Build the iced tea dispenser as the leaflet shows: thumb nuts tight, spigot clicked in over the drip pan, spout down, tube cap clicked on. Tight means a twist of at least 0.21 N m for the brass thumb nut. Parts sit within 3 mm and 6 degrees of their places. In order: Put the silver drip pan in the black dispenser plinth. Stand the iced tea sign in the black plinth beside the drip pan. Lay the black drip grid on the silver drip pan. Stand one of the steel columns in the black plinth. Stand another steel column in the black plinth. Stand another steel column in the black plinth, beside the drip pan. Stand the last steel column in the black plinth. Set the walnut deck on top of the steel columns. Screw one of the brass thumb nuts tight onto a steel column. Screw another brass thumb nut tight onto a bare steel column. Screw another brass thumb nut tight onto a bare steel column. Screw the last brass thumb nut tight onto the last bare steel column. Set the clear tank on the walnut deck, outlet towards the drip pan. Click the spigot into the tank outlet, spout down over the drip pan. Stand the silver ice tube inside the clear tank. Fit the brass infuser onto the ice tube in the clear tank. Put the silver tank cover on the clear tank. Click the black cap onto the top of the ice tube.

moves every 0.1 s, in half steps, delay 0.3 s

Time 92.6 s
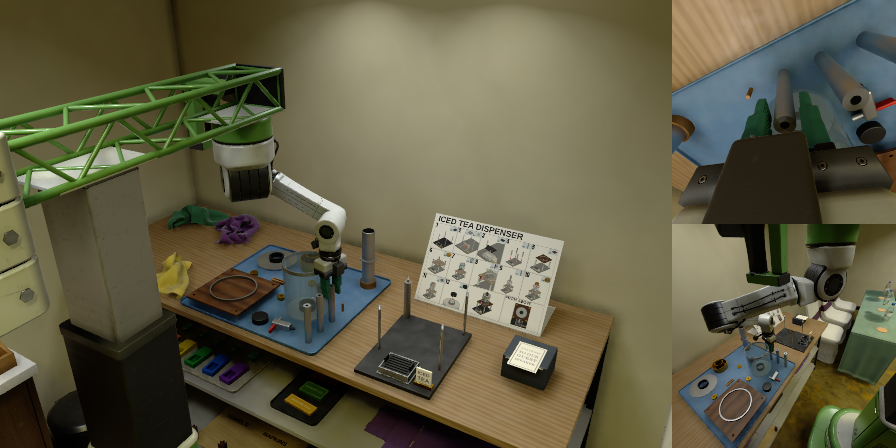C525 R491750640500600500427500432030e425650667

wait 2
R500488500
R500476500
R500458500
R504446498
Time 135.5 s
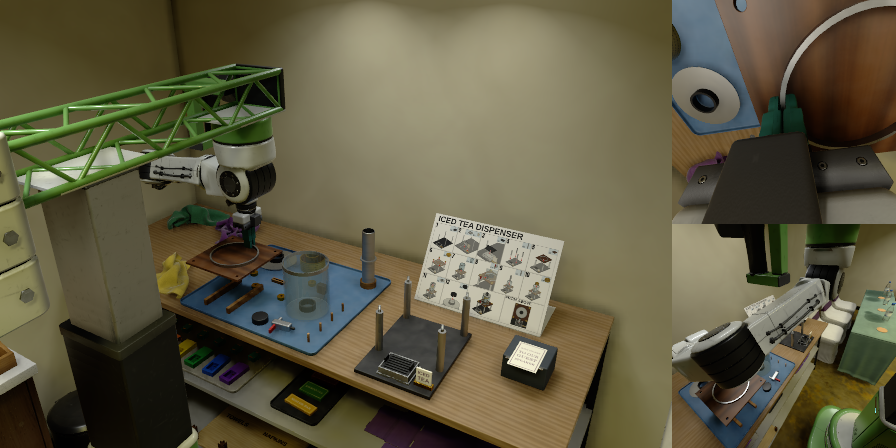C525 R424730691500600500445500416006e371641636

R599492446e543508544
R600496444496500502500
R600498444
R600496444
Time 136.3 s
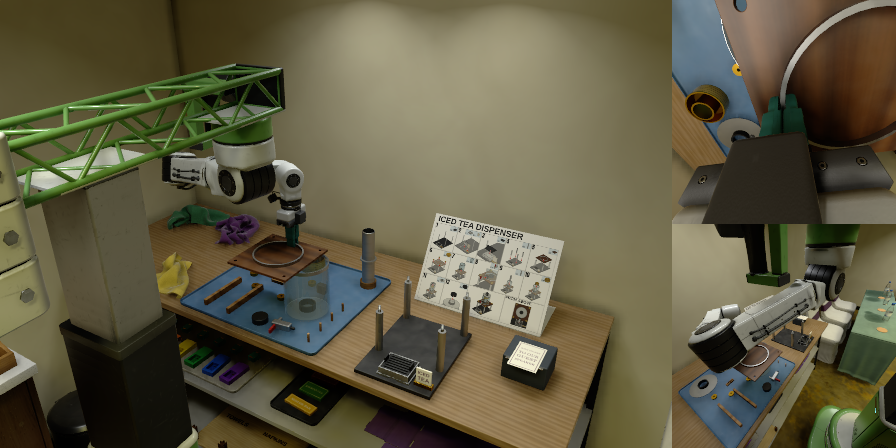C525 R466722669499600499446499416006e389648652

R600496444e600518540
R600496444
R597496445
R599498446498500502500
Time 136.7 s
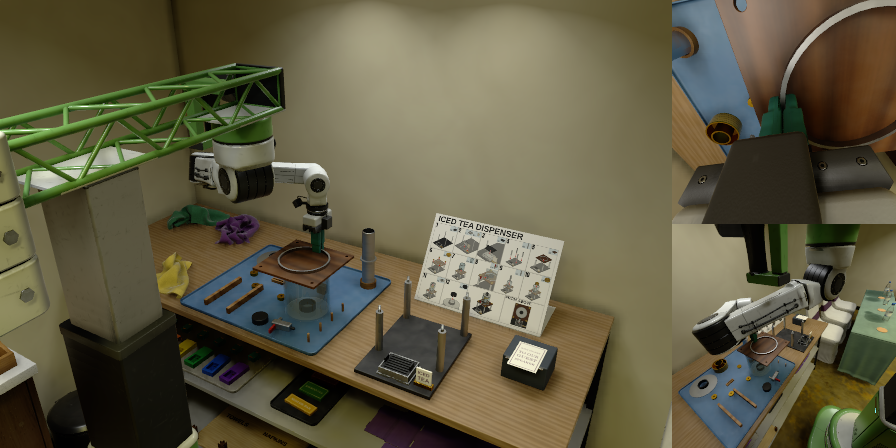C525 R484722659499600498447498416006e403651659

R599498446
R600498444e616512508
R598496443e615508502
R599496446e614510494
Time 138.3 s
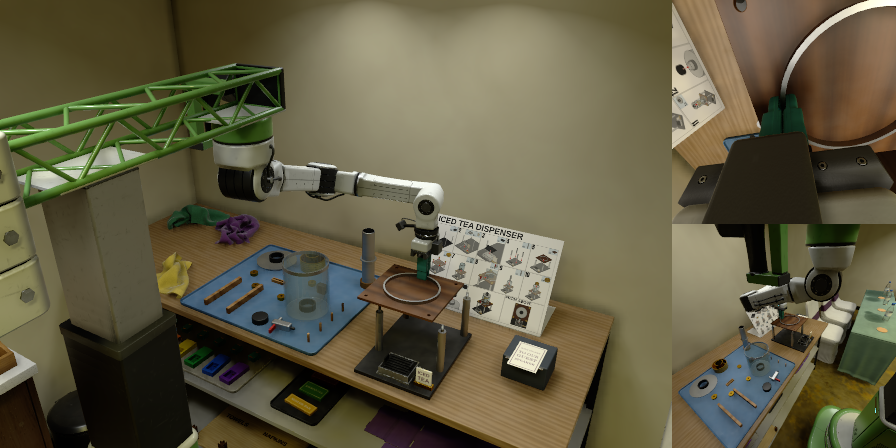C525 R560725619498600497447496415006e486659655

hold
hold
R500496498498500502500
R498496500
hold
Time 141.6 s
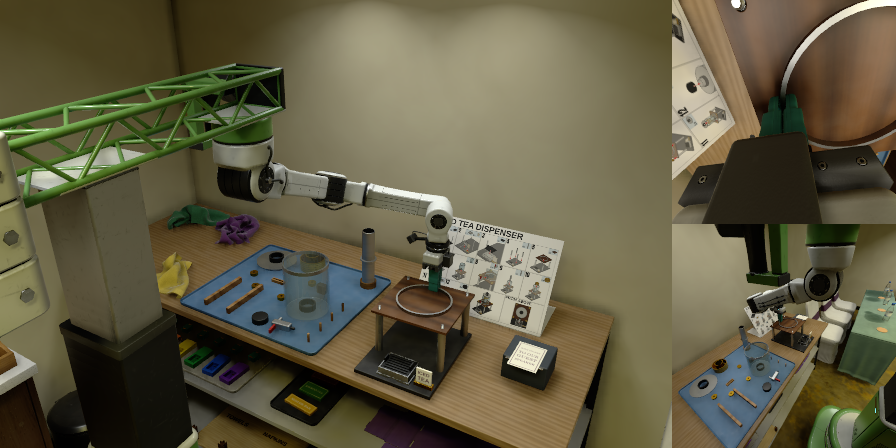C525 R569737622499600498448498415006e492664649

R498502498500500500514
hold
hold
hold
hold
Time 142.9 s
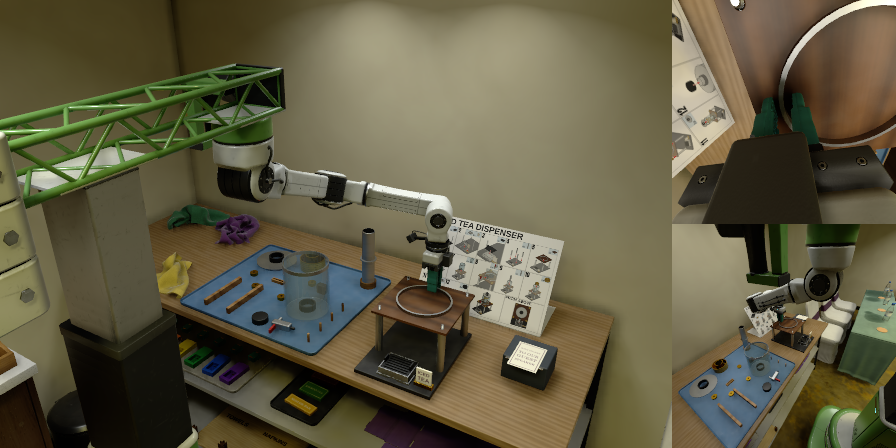C525 R568734623499600498448498414020e492663649

R418494579500468500500e406506541
R416498580500468500500e403504536
R416500580500470500500e404502529
R416500580500470502500e407500523
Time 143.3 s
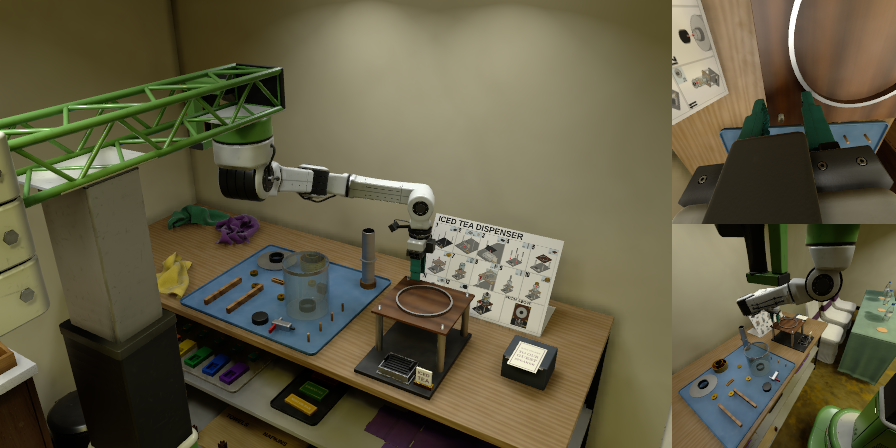C525 R553730637500600498464498407042e474662659

R416498580500472502500e407500517
R415500582500472500500e410502511
R416500580500472500500e410498507
R416502580500472502500e415494504
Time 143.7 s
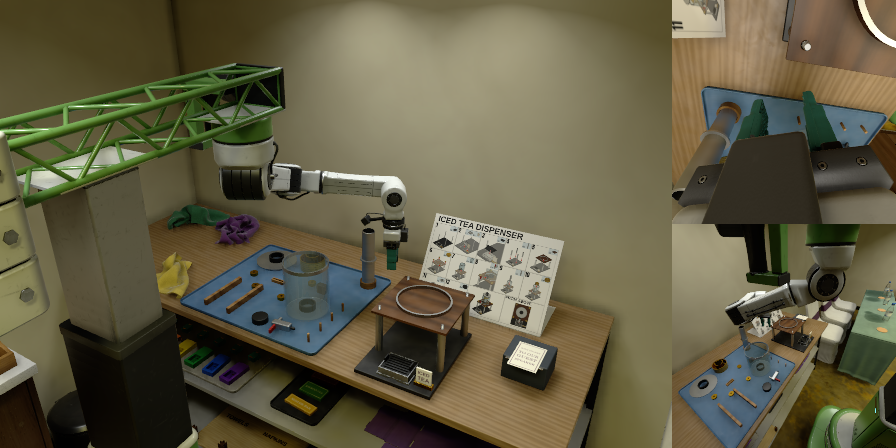C525 R537730651500600498482498402042e459662663

R414502578502472502500
R410506576502470500500
R409510571500470500500
R407514567500470500500e423502485
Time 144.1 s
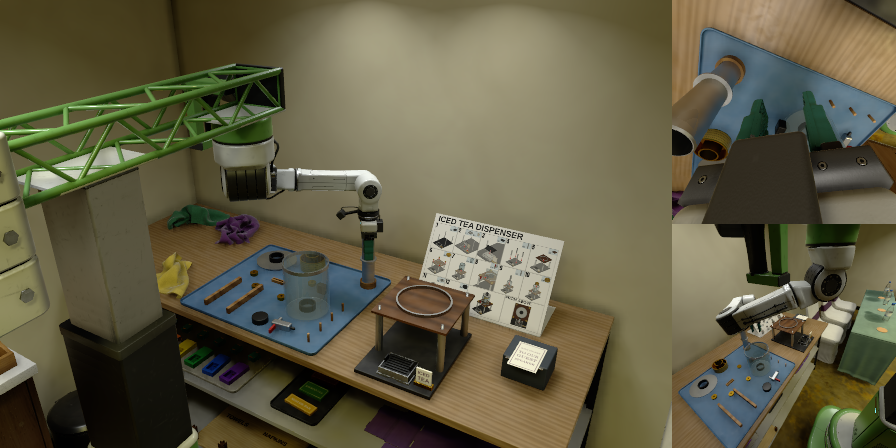C525 R520730668500600498502498400042e440662665

R404520561502472500500e428500483
R401524554502472502500
R399528550500470502500
R400532546500470500500
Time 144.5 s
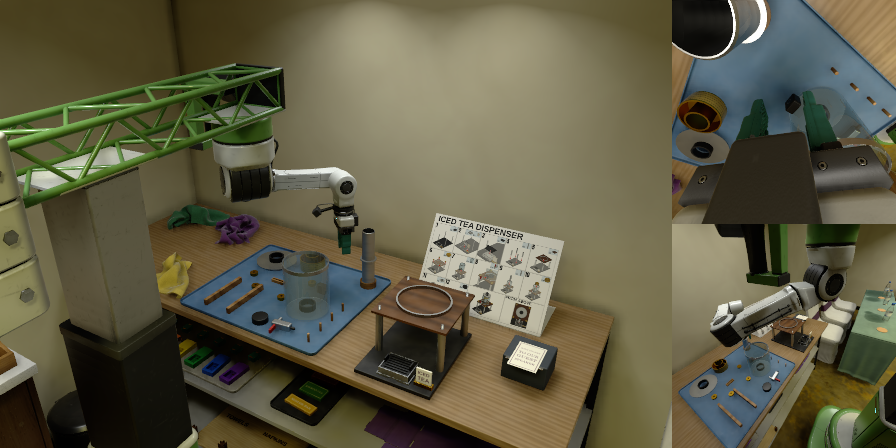C525 R500733683501600498524498403042e423662662

R398534544500472500500e439512468
R396536542502472500500e443508469
R396536540502472500500e450510468
R396538540500472500500e457514469
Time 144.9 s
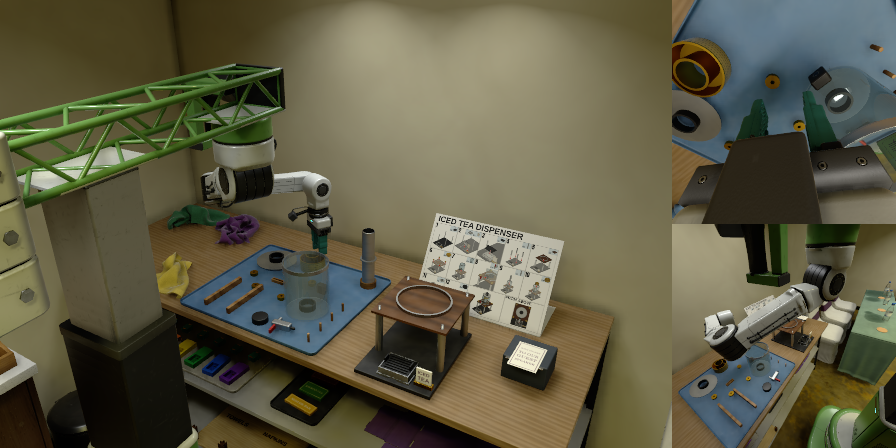C525 R479739693501600499543499410042e409665656

R398538540500472500500e465512472
R398538540502472502500
R396536540502470502500
R396538540500468500500
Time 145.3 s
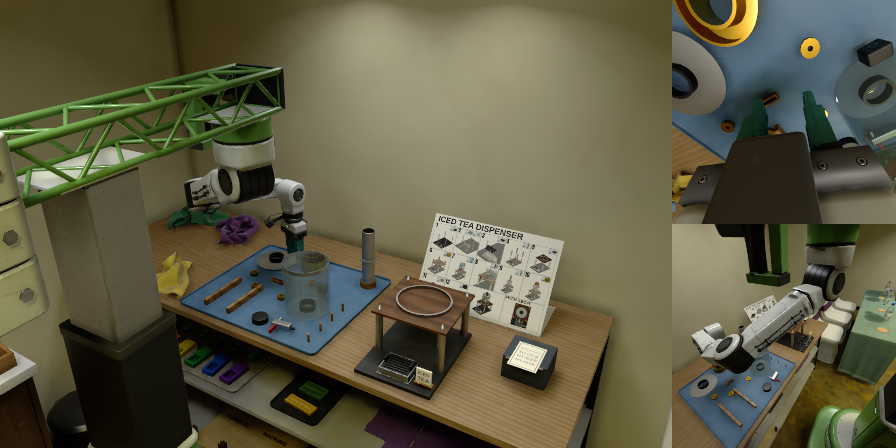C525 R457747701501600499561499421042e398667649

R399538538500468500500
R411536535502472500500
R424534529502476502500e502506498
R447528520
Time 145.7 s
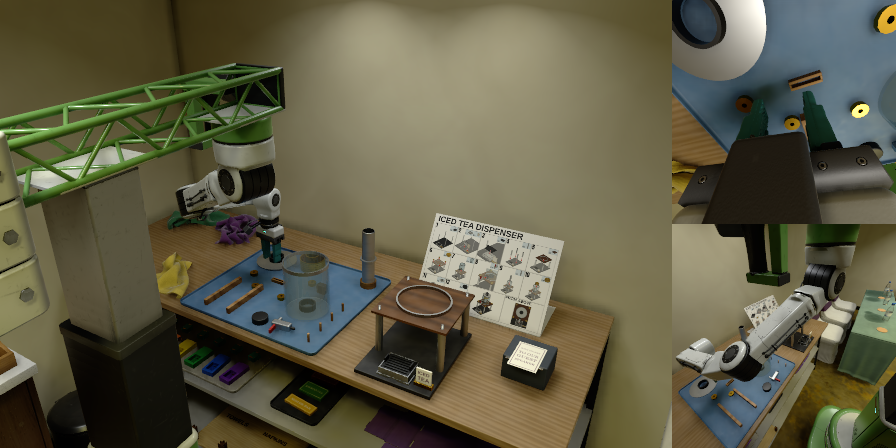C525 R436755709501600499577499436042e393670644

R468522512
R485514506
R491506505
R498502502
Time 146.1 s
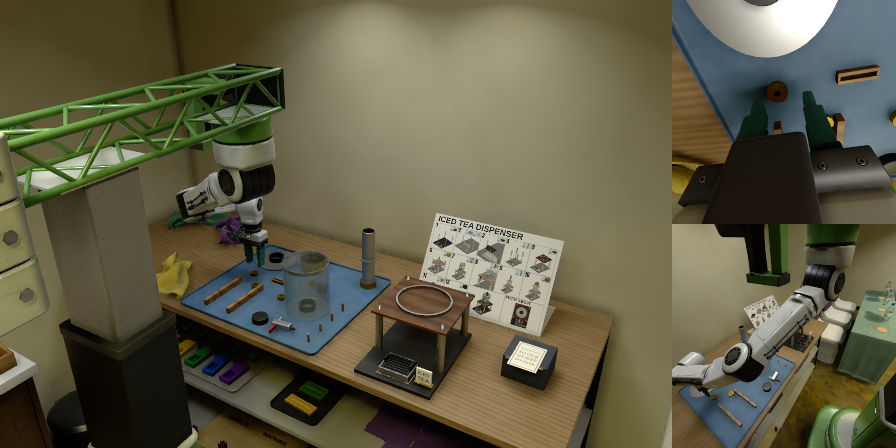C525 R422762714500600499585500447042e393672643

R500502500
hold
hold
hold
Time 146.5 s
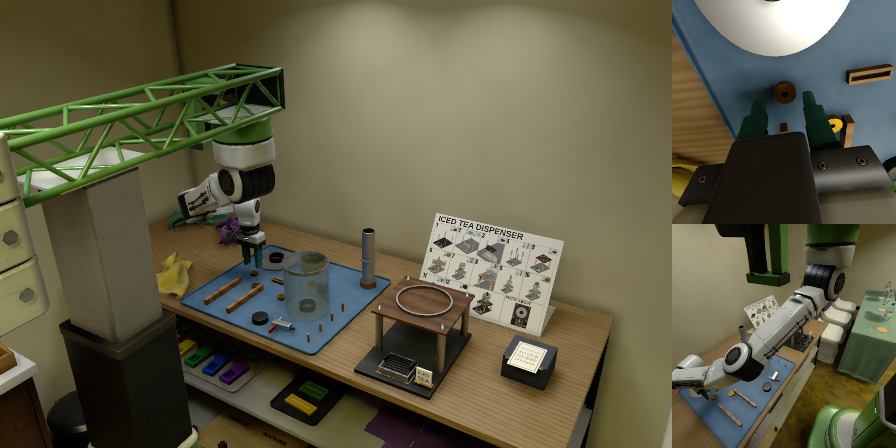C525 R420764715500600500585500447042e394673643

hold
R500520498500498500500
R498542496
R498550496
R498540500
R500524500
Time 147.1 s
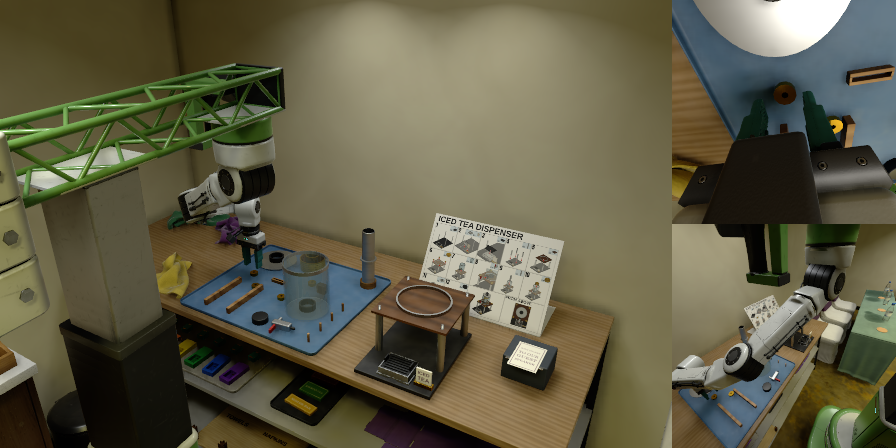C525 R420765715500600500585500447042e395673643

hold
hold
R500498500500500500460
R500498500500500500460
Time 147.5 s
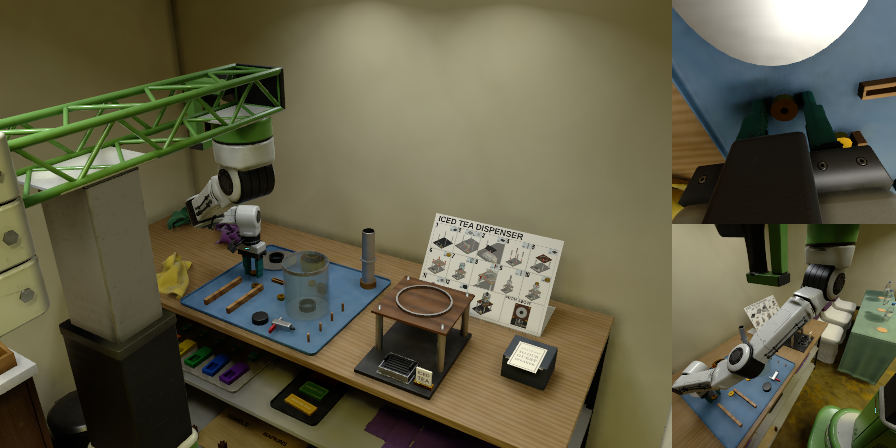C525 R420774715500600499585500447042e400677644

R500498500500500500460
R500500500500500500461
hold
hold
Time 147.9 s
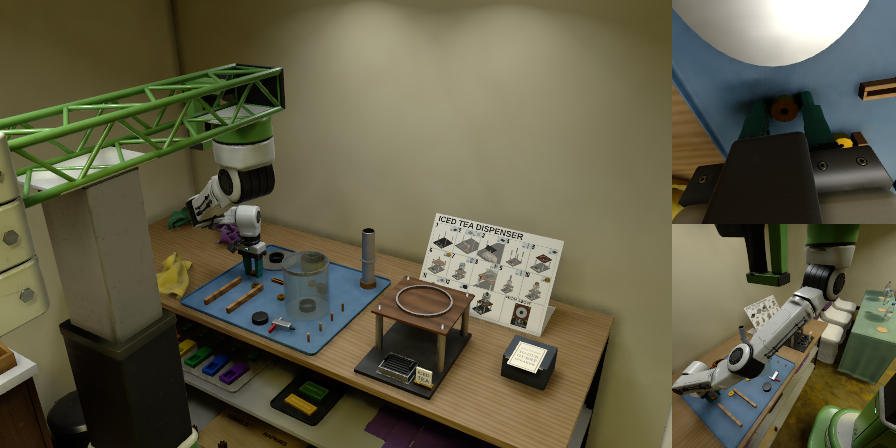C525 R420774715500600500585500447035e400677644

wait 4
R511482495500498500500
R526464489500496500500
R553450478500486500500e472482495
R578448469500478498500e480482500
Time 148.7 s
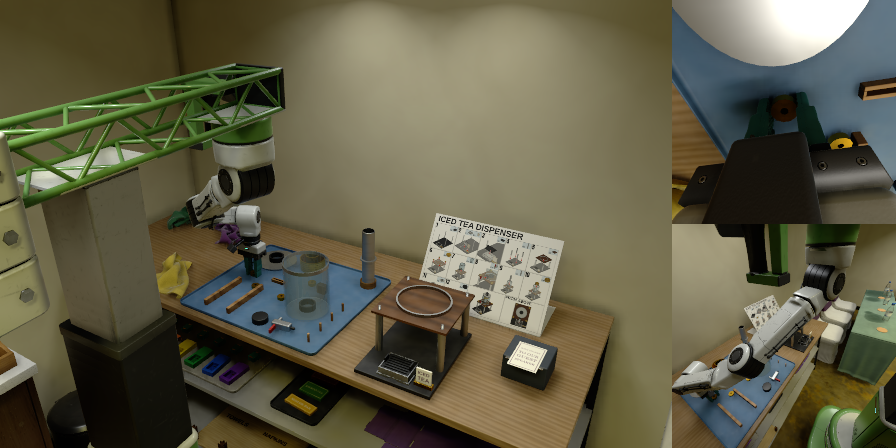C525 R420774715500600499585500447029e400677644

R593450463500474498500
R597450462498472500500
R599452462498472500500
R599452462498474500500e516494516
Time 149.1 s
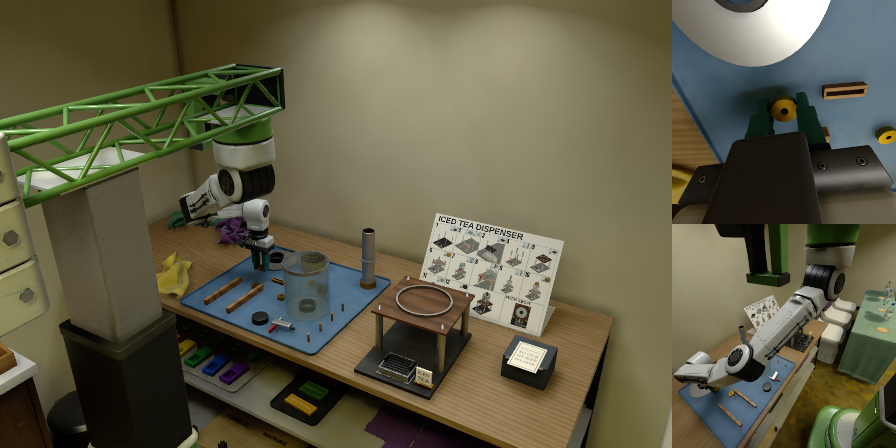C525 R433764710500600500590500457029e395674643

R600454460498476500500e522494519
R597454462500476500500e528494522
R599454462500474500500e536498522
R599452462500474500500e543498525
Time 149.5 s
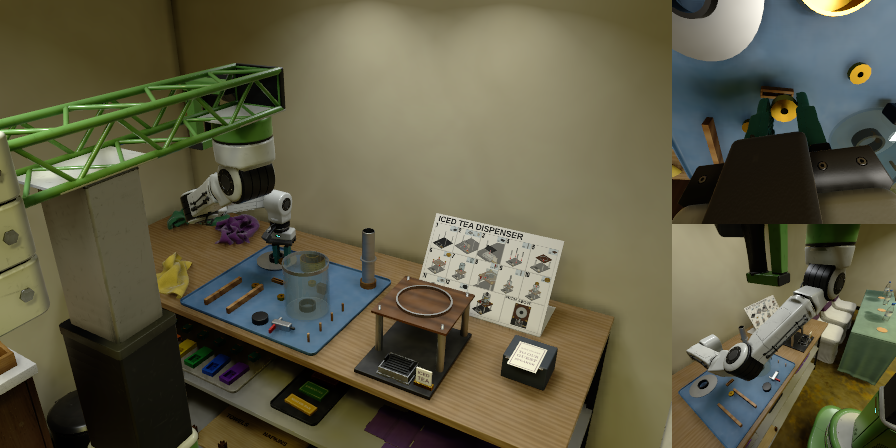C525 R451755703500600500596500474029e397673645

R600452460498476500500e549498526
R599454462498476500500e553498527
R599456462500476498500e559498527
R600456460500476498500e563496526
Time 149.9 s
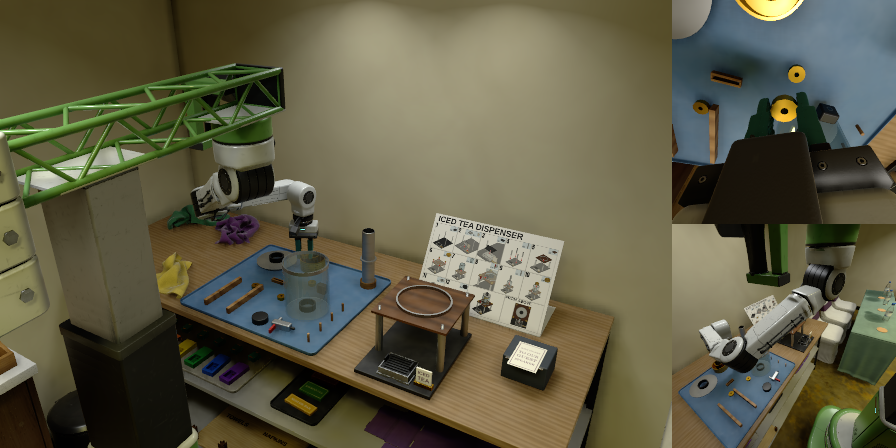C525 R471745695500600500600500491029e404673649

R598456456500474500500e568496524
R598460454500474500500e574498521
R597466449500474500500e576502517
R595470445500474500500e579502514
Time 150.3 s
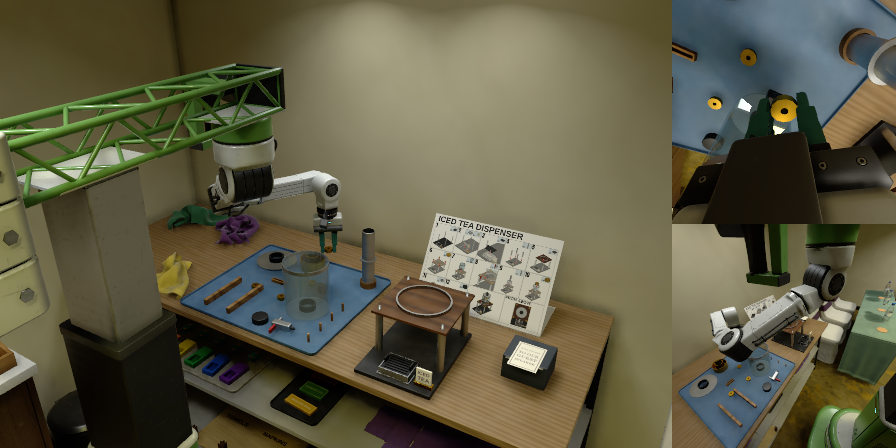C525 R492736687500600500600500509029e416672655

R596476439500476500500e582504508
R594482437500476500500e582504502
R591488431500474498500e583506496
R589492428500474498500e584508492
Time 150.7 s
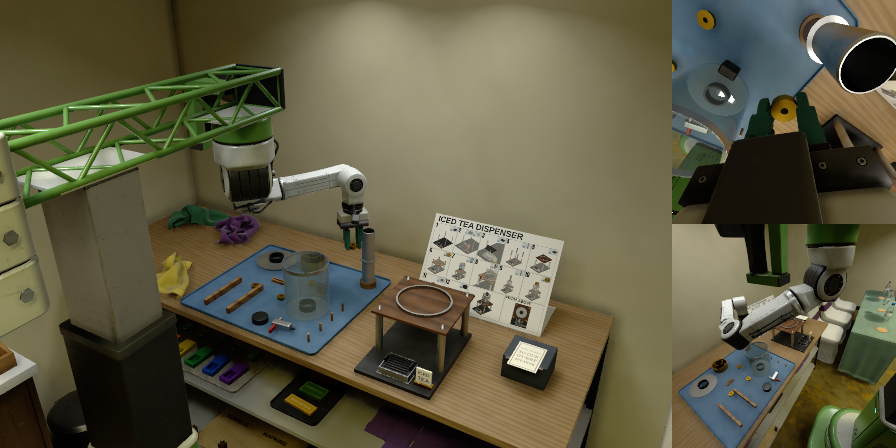C525 R512729677500600500596500528029e432672659

R588494426500476500500e586508488
R588498424500476500500e587506482
R586498424500476498500e587504478
R586500424500476498500e586504474
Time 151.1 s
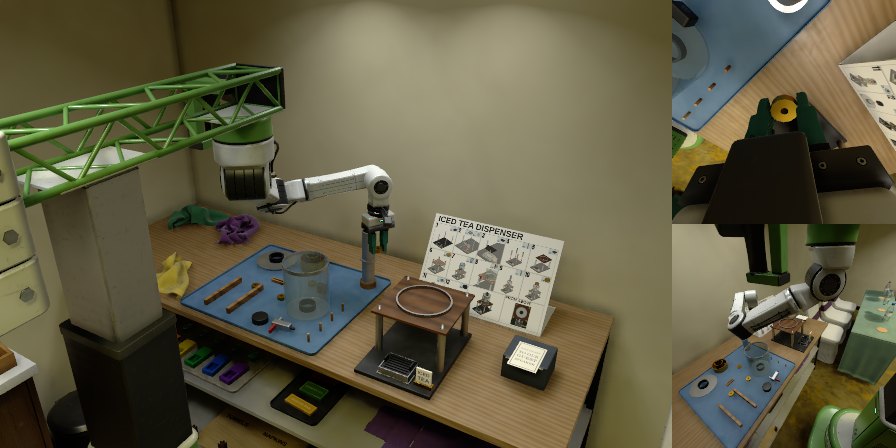C525 R532726664500600500589500545029e449673659

R586500424500474500500e588502468
R586498422500474500500e591498463
R586498422500476498500e587494460
R586500424500476498500e586490456
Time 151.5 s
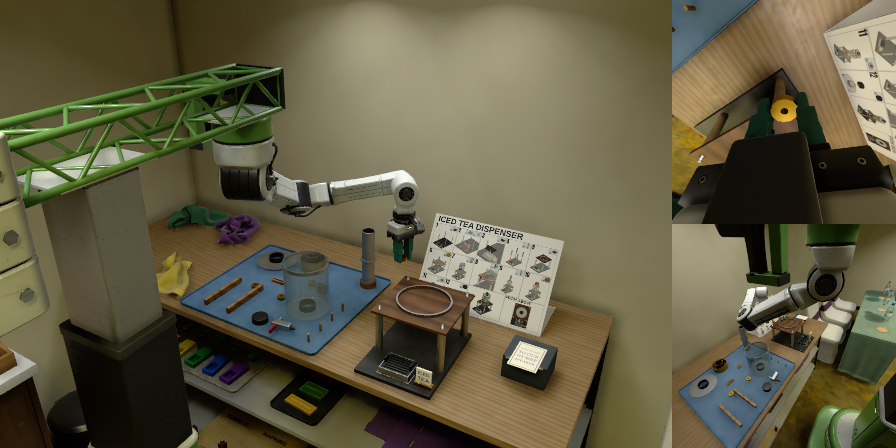C525 R550726648500600500580500560029e468674655

R586500426500474498500e587490448
R586500424500472498500e585486444
R579504429500474498500e579484443
R570506440500476500500e567484444
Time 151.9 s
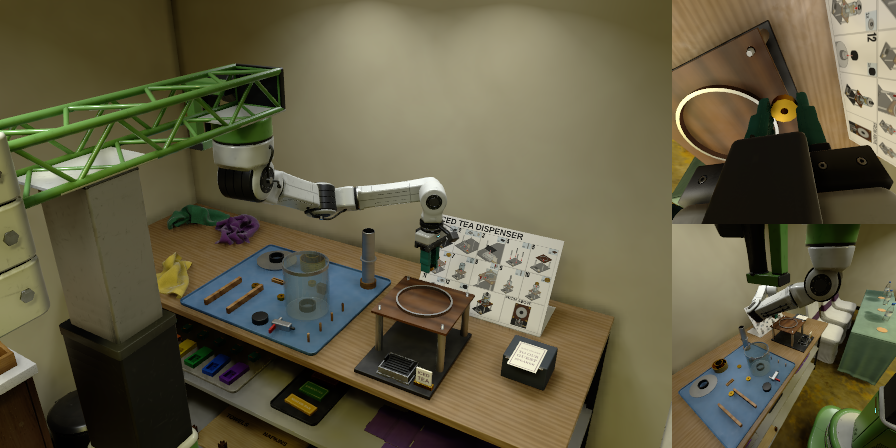C525 R568726632500600500568500573029e487673647

R549508458500484498500e546490457
R527510475500492498500
R513508490
R507506493
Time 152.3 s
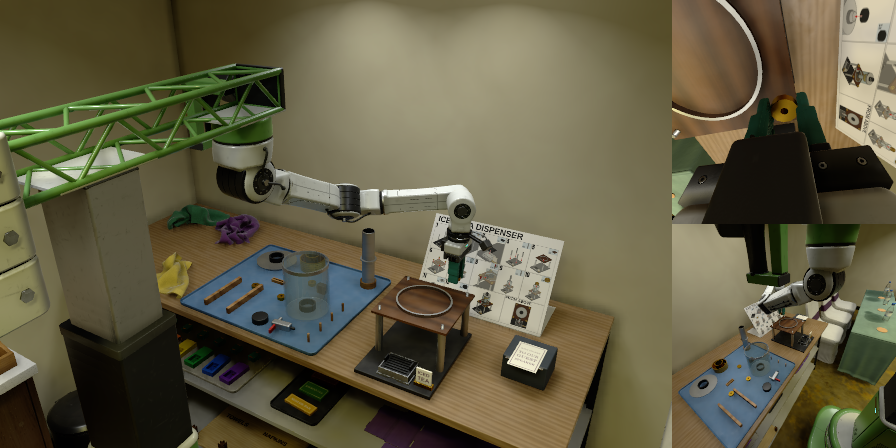C525 R585727618500600500553500585029e504669635

R504502497
hold
hold
hold
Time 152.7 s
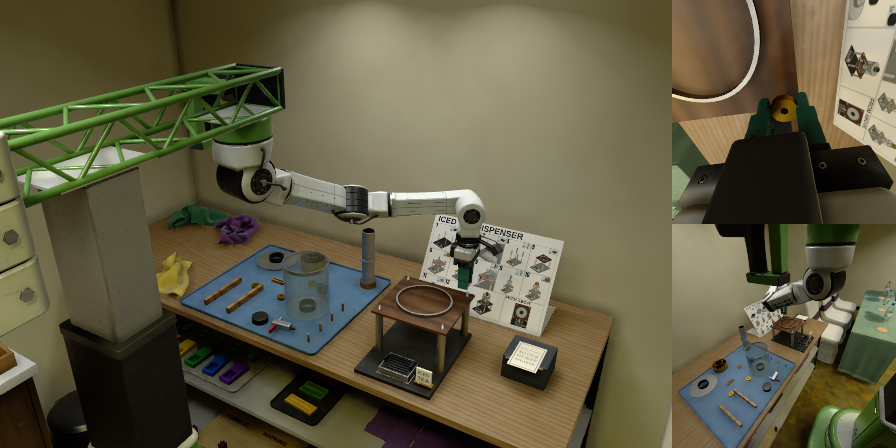C525 R589728614501600500550500587029e508669631

R504508497
R509516495502500502500
R509518495
R506514499
R502510498
